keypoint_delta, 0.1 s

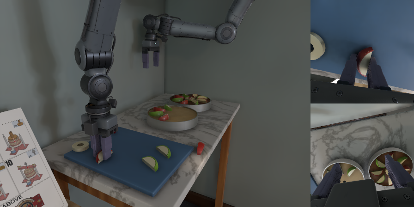R -21 121 1100, 0 100 0, 50 0 87, 94. L -160 323 553, 0 100 0, 90 0 -44, 26. Base. Camera 351, 0 29 96, 100 0 0

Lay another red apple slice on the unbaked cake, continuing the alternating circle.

R500500500 L500481501496500502505500498 B500500500
